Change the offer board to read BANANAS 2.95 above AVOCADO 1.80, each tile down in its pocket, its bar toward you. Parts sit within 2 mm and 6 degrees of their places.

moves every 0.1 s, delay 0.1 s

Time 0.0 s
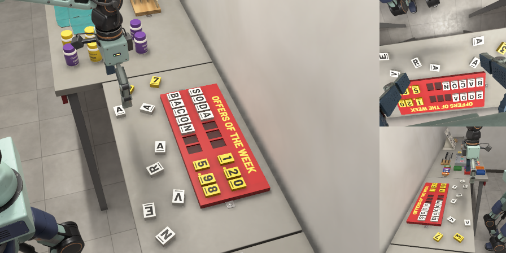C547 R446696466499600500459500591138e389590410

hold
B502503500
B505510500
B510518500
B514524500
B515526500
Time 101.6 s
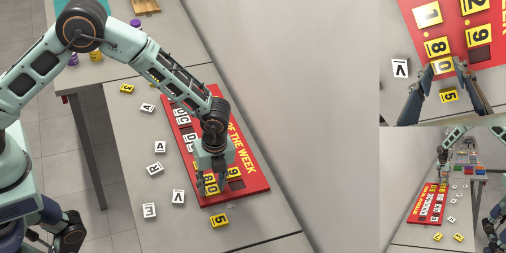C547 R510745419500600500596500528043e442619429

hold
hold
R500498500
R500493500
R500487499
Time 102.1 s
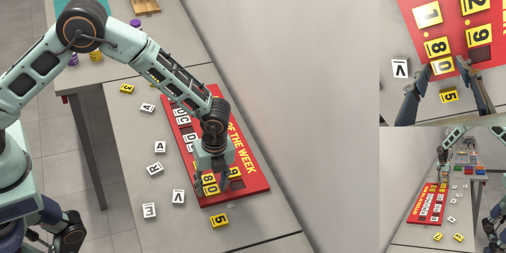C547 R510745419500600500596500528056e442619429

R501484494
R503484488
R505490477
R506496467
R507502462
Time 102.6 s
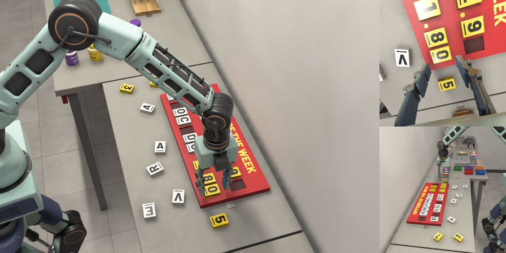C547 R511738412500600500596500528056e441617424

R508505464
R506509474
R504510483
R501507493
hold
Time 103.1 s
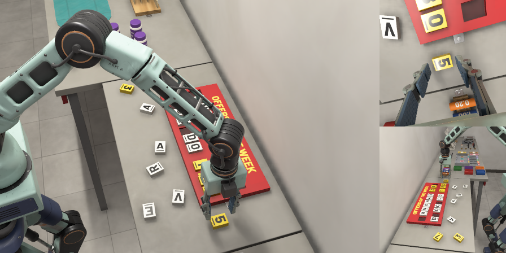C547 R515742397500600501596500528056e446621418

hold
hold
R500506499
R499513499
R499516499
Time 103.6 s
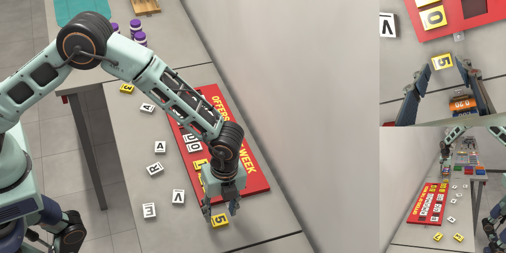C547 R514744397500600500596500528056e447622418

R500513500
R500507500
hold
hold
R500500501500500500478
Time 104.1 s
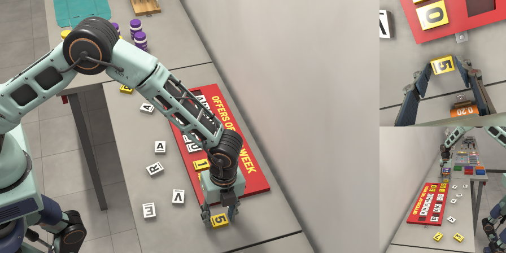C547 R514748397500600500596500528056e448624417

hold
hold
hold
hold
hold
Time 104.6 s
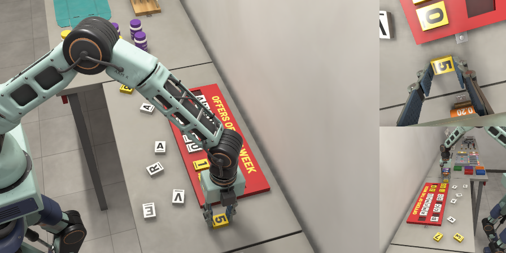C547 R514748397500600500596500528043e448624418

R500499500
R500492500
R501484501
R503476506
R508473514
R515480529
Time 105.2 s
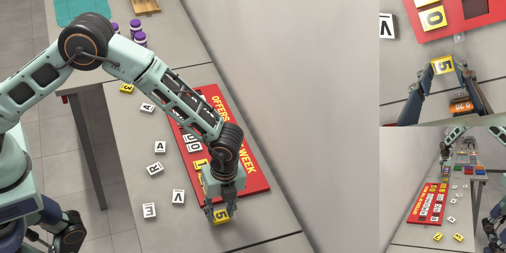C547 R515740399500600500596500528043e445620419

R522490542
R526500548
R525506546
R518510534500500499500
R510512521
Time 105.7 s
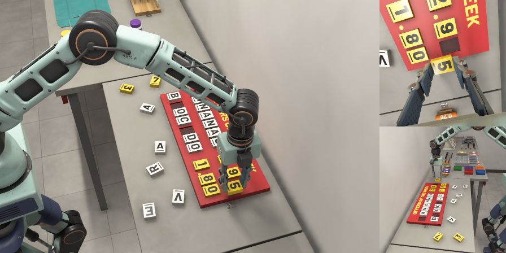C547 R527739422499600499596501528043e450629429

R505508509
R502503502
hold
hold
R499504500
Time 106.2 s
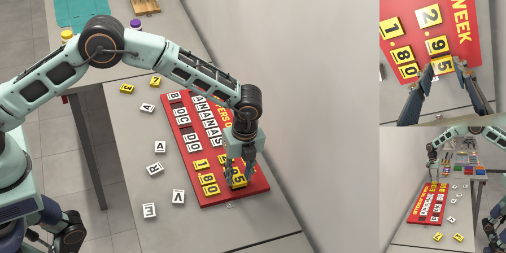C547 R529741424500600500596500528043e450630430

R499508500
R499509500
R500507500
R500506500
R500505500
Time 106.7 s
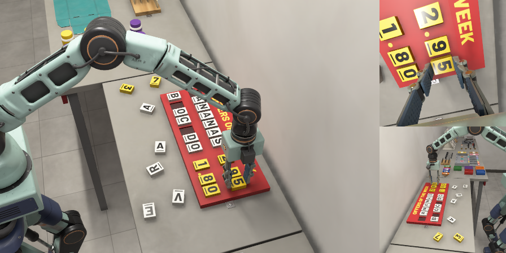C547 R528744425500600500596500528043e451632431

hold
hold
R500501500500500500513
hold
hold
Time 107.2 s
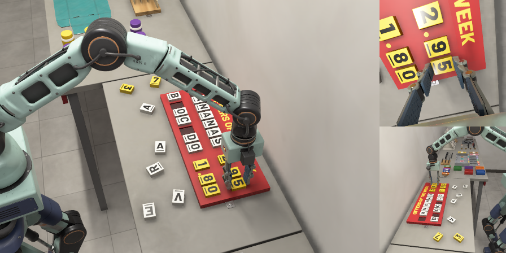C547 R528745425500600500596500528050e452633431

hold
R500498500
R500493500
R499487500500499500500
R496482499500496500500
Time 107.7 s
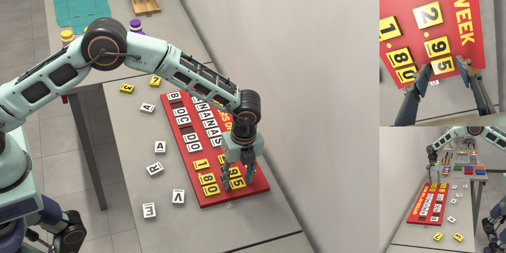C547 R528744425500600500596500528056e451631430

R491481498500492500500
R482487496500485500500
R474493494500478500500
R467497493500473501500
R464499492500470501500
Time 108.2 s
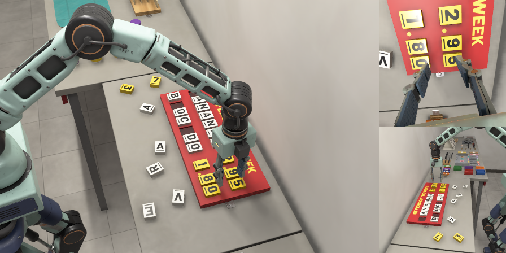C547 R517736422501600500582500557056e443619427

R463500492500468501500
R463500492499469501500
R462501493499468501500
R463502493500469501500
R466504493500471501500
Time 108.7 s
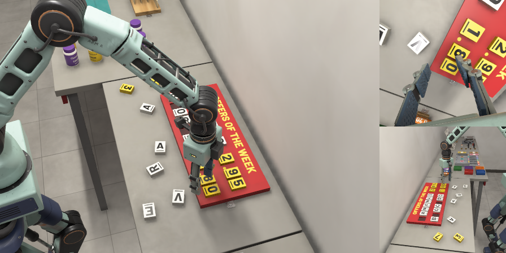C547 R497737418501600500535500594056e432607420

R471507493500475501500
R479511495500482501500
R487513497500489500500
R494509499500495500500
hold
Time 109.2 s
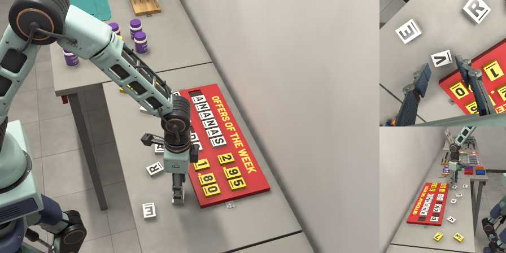C547 R487742416501600500506500600056e429605416

hold
hold
R500506500
R499513500
R499515500
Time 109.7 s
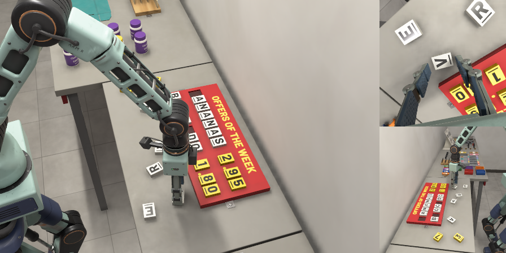C547 R486744416500600500506500600056e431606416

R499513500500500500478
R500507500
R500503500
hold
hold
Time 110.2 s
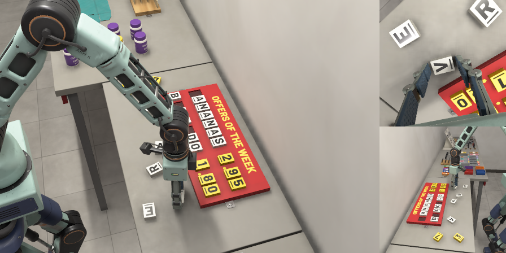C547 R486748416500600500506500600051e433608416

hold
hold
hold
R500499500
R500492500
R500483501500499500500
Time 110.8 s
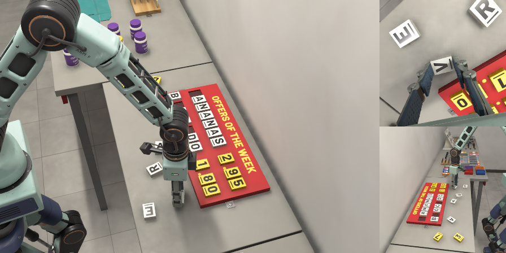C547 R486747416501600500506500600043e432607416

R499472506500496501500
R500466513500492500500
R500473525499485500500
R499486536499478501500
R500495545500473501500
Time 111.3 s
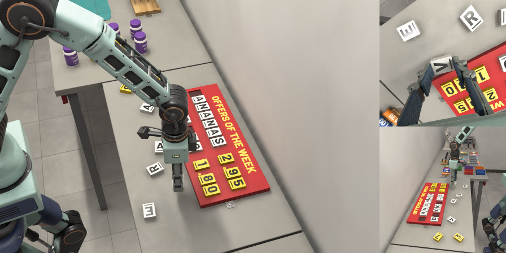C547 R486734424501600500488500599043e424602419

R500498550500471500500
R499499551500469500500
R499500552500468500500
R499501551501469500500
R500500552501469500500
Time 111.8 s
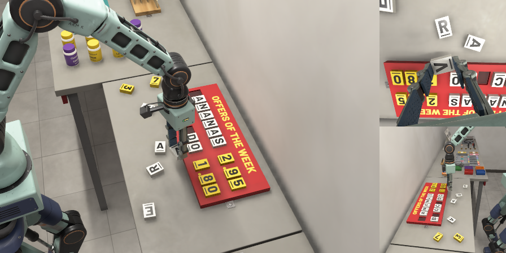C547 R486733451500600499436500577043e426604426

R500500552500469500500
R499500552500469500500
R499501552500469500500
R500501551501469500500
R499501551501469500500
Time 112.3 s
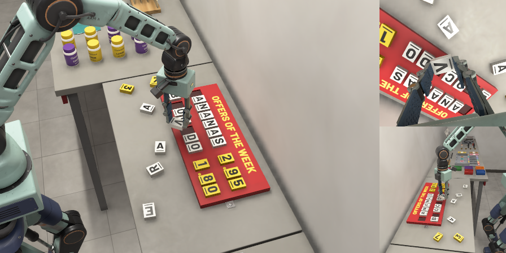C547 R485733481500600500403500522043e432611435

R499502550500470500500
R499506547500472500500
R500510541501475500500
R500515529501482499500
R500516517501490499500
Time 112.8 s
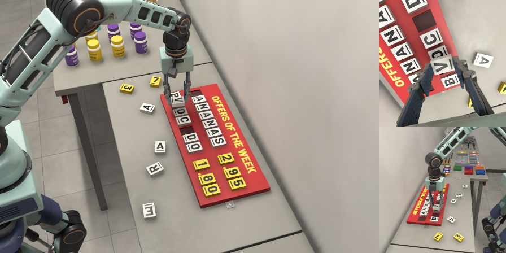C547 R485737504500600500403499474043e438622446

R500511507501495500500
hold
hold
hold
R498502500500501500500
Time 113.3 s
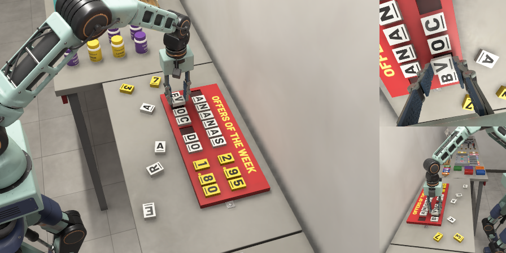C547 R485740506500600501405500470043e439624447

R498504499499502500500
R498505499
R499506500
R500506500
R501506500
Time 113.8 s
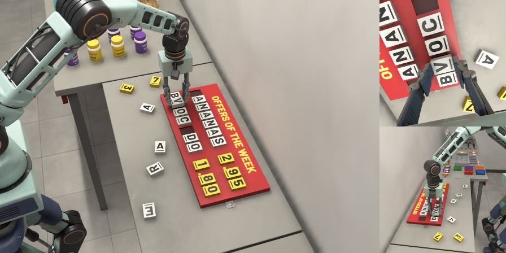C547 R484743506500600500404499472043e439625448

R500506500
R500505500
hold
hold
hold
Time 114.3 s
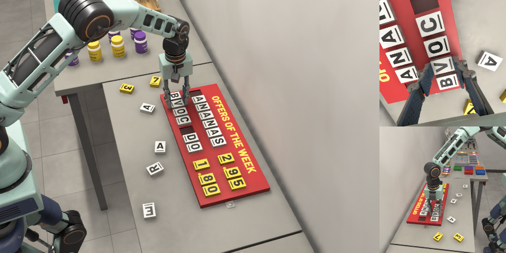C547 R484745506499600500404499472043e440626448

R500500500500500499513
hold
hold
hold
R500497500
R500490500
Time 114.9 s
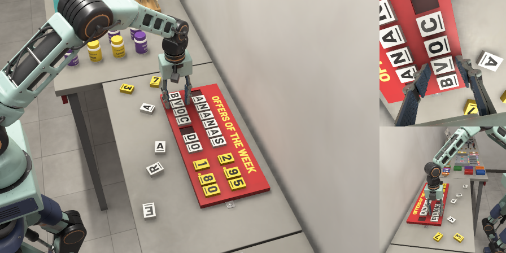C547 R484745506500600500404500472056e439625448

R499485502
R498484505
R496488512
R494494520
R494501521
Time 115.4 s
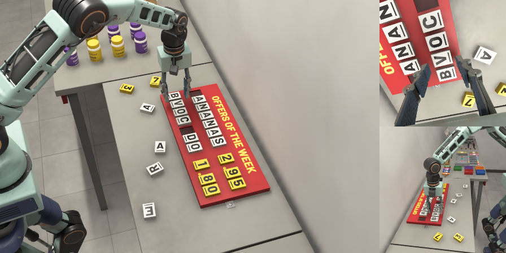C547 R482738511500600500404500472056e437624450

R496505515
R498504508
R499502503501500500500
hold
hold
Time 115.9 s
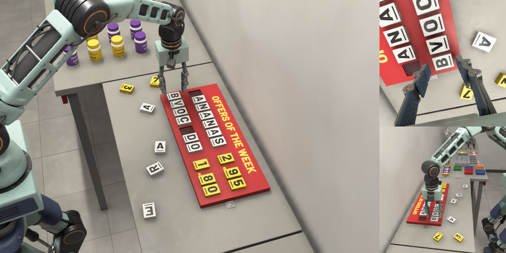C547 R481739515500600500404500472056e437626453

hold
R501506500
R501511500
R500513500
R500511500
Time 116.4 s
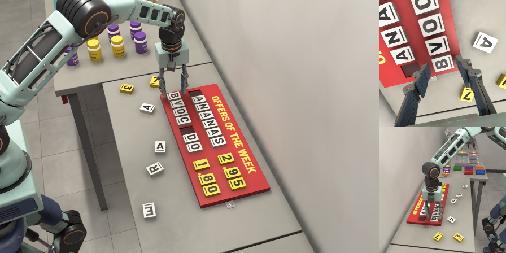C547 R481743515500600500404500472056e438628453

R500506500
hold
hold
R500500500500500500478
hold
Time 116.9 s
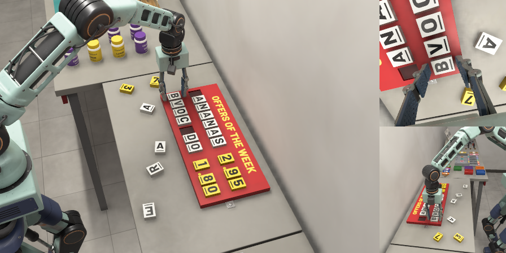C547 R481745515500600500404500472056e439629454

hold
hold
hold
hold
R500497500
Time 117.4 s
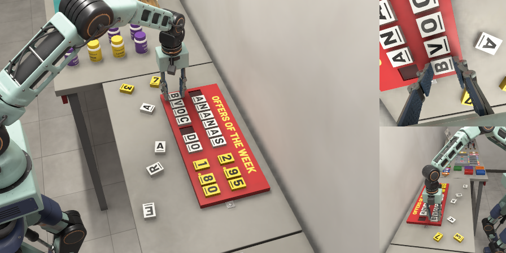C547 R481745515500600500404500472043e439629454

R500491500
R503485501
R510481503
R524485507
R540494511
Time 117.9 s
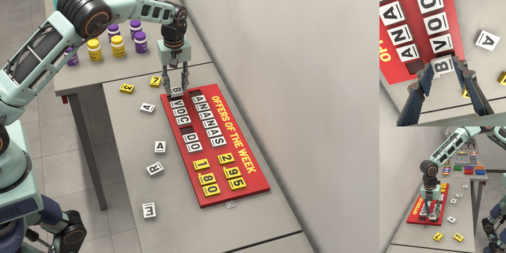C547 R486737517500600500404500472043e439629453

R541504512
R530510509
R516509505
hold
hold
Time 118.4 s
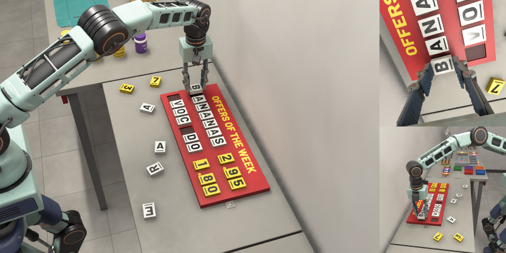C547 R500740521500600500404500472043e445643458

hold
R500500500
R500501500
R500505500
R500509500500499500500
R500509500
